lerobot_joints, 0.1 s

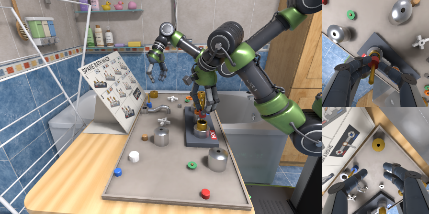R joints 10 38 85 33 -97 134, 691 -265 132, 0 0 -100, -67 -74 0, 35, tips 0 -27 145, 12 26 147, -12 26 147. L joints -13 15 125 25 -107 155, 493 84 133, -2 2 -100, 61 -79 -3, 15, tips 0 15 144, 12 -17 146, -12 -18 146. Torso joints 533. Base. Camera 567 650 406, 11 -90 -43, -99 -11 -3
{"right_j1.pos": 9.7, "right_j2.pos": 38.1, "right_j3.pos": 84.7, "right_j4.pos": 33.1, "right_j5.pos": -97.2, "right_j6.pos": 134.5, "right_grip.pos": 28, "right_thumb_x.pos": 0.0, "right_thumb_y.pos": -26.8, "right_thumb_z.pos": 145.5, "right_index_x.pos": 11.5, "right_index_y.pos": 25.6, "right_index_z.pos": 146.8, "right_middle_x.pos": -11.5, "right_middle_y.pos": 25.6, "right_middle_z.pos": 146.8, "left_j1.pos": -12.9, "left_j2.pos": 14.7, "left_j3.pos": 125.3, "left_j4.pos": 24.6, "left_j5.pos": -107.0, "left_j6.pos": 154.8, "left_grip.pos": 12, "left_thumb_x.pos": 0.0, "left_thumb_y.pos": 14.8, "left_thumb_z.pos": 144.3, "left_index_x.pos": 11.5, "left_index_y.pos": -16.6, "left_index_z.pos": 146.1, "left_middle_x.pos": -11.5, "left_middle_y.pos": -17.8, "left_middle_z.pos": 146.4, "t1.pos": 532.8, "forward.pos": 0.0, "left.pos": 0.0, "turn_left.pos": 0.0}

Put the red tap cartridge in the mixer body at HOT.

{"right_j1.pos": 9.7, "right_j2.pos": 38.1, "right_j3.pos": 84.7, "right_j4.pos": 33.1, "right_j5.pos": -97.2, "right_j6.pos": 134.5, "right_grip.pos": 28, "right_thumb_x.pos": 0.0, "right_thumb_y.pos": -26.9, "right_thumb_z.pos": 145.8, "right_index_x.pos": 11.5, "right_index_y.pos": 25.9, "right_index_z.pos": 146.9, "right_middle_x.pos": -11.5, "right_middle_y.pos": 25.9, "right_middle_z.pos": 146.9, "left_j1.pos": -13.0, "left_j2.pos": 13.7, "left_j3.pos": 124.4, "left_j4.pos": 24.3, "left_j5.pos": -105.6, "left_j6.pos": 154.2, "left_grip.pos": 0, "left_thumb_x.pos": 0.0, "left_thumb_y.pos": -6.3, "left_thumb_z.pos": 134.3, "left_index_x.pos": 11.5, "left_index_y.pos": 1.1, "left_index_z.pos": 139.5, "left_middle_x.pos": -11.5, "left_middle_y.pos": 1.0, "left_middle_z.pos": 138.6, "t1.pos": 532.8, "forward.pos": 0.1, "left.pos": -0.2, "turn_left.pos": 0.0}
